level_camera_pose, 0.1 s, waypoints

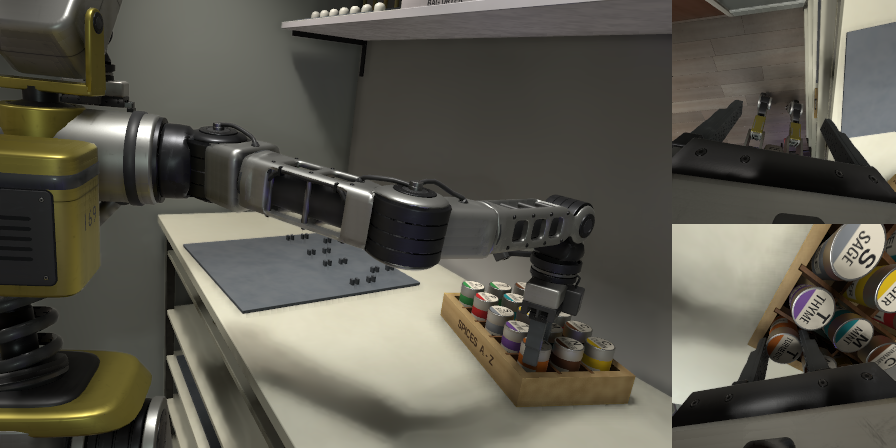R 343 371 708, 0 100 0, 57 0 83, 42. L -459 173 1034, 0 100 0, 99 0 14, 110. Base. Camera 444, 3 27 96, 100 -10 0
R586593427500600500557500583042 L385543509500600500599500514110 B500500500

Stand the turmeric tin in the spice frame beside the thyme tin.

R586593427500600500557500582056 B500500501
